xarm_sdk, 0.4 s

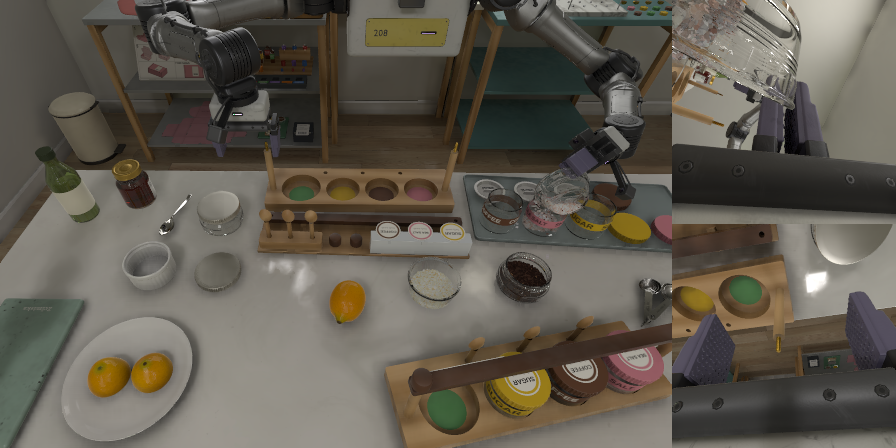R 518 -344 194, 0 0 -100, 0 -100 0, 94. L 542 278 163, 60 -80 1, 30 24 92, 6. Base. Camera 1134 -168 646, -68 -1 -74, -1 100 -1
right.set_servo_cartesian([518.0, -344.1, 193.5, 180.0, 0.0, 0.0])
right.set_gripper_position(850)
left.set_servo_cartesian([541.9, 278.4, 163.3, 89.3, 22.6, 36.6])
left.set_gripper_position(58)
base.move(0.0, 0.0, 0.0)

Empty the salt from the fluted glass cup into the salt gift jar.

right.set_servo_cartesian([518.2, -344.0, 193.6, 180.0, 0.0, 0.0])
left.set_servo_cartesian([541.9, 278.4, 164.2, 89.0, 22.2, 36.5])
left.set_gripper_position(1)
